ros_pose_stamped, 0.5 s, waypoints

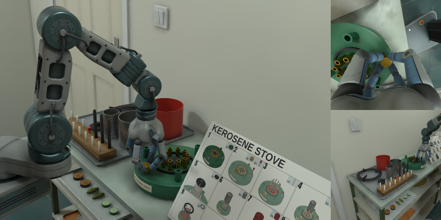R 372 -276 90, 0 0 -100, -24 97 0, 26, tips 0 -22 157, 23 0 157, 0 23 157, -23 0 157. Camera -439 -1031 752, 70 59 -40, 65 -76 2
pose: {position: {x: 0.3722, y: -0.2761, z: 0.0903}, orientation: {x: 0.119, y: -0.993, z: -0.002, w: 0.002}}
gripper: {position: 0.0260}
thumb: {thumb_x: 0.0000, thumb_y: -0.0220, thumb_z: 0.1567}
index: {index_x: 0.0225, index_y: 0.0000, index_z: 0.1567}
middle: {middle_x: 0.0000, middle_y: 0.0230, middle_z: 0.1571}
ring: {ring_x: -0.0226, ring_y: 0.0000, ring_z: 0.1569}

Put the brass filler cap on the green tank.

pose: {position: {x: 0.3729, y: -0.2761, z: 0.0846}, orientation: {x: 0.119, y: -0.993, z: -0.001, w: 0.001}}
gripper: {position: 0.0115}
thumb: {thumb_x: 0.0000, thumb_y: -0.0093, thumb_z: 0.1508}
index: {index_x: 0.0029, index_y: 0.0000, index_z: 0.1468}
middle: {middle_x: 0.0000, middle_y: 0.0025, middle_z: 0.1467}
ring: {ring_x: -0.0029, ring_y: 0.0000, ring_z: 0.1468}
